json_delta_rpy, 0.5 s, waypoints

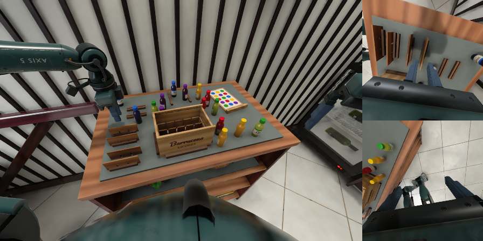R 336 -336 231, 0 0 -100, -42 -91 0, 110. L 461 275 120, 0 0 -100, 94 34 0, 24. Base. Head 5 45. Camera 110 7 466, 70 6 -71, 9 -100 0

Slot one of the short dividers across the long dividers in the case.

{"right": {"position": {"x": 0.0, "y": -0.3, "z": -0.3}}, "left": {"position": {"x": 0.8, "y": 5.5, "z": -29.3}, "rotation": {"roll": 0.2, "pitch": -0.1, "yaw": 0.0}}, "base": {"forward": -0.1, "left": 0.1, "turn_left": 0.0}, "head": {"pan": -0.1, "tilt": 0.0}}
